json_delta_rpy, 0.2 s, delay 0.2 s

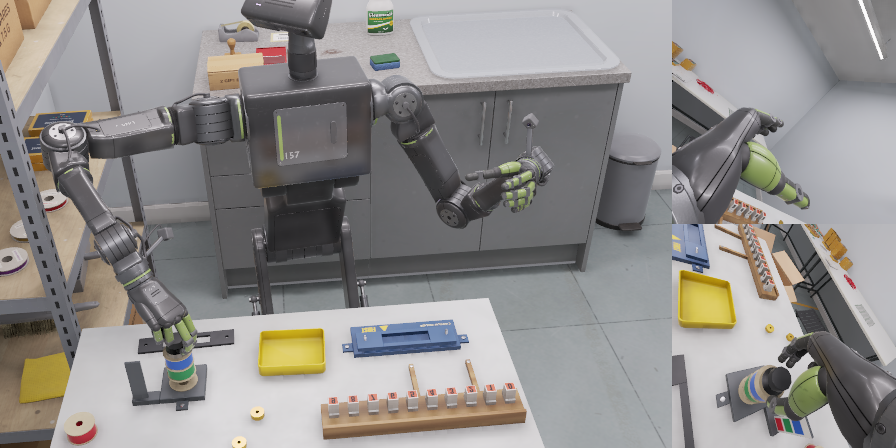R 469 -344 982, 0 0 -100, 76 65 0, 50, tips 15 14 124, 24 79 125, 6 80 125, -10 40 66, -22 39 60. L 432 292 1227, 24 -97 9, -92 -26 -29, 96, tips 15 12 123, 21 -106 124, 4 -106 125, -13 -107 122, -28 -104 102. Base. Camera 1606 -220 2023, -80 14 -58, 19 98 -3

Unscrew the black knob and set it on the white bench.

{"right": {"position": {"x": -1.4, "y": 0.0, "z": -0.2}, "grip": 0.39, "thumb": {"thumb_x": 0.1, "thumb_y": 1.6, "thumb_z": 0.0}, "index": {"index_x": 0.0, "index_y": -1.9, "index_z": 0.0}, "middle": {"middle_x": 0.0, "middle_y": -2.4, "middle_z": 0.0}}}
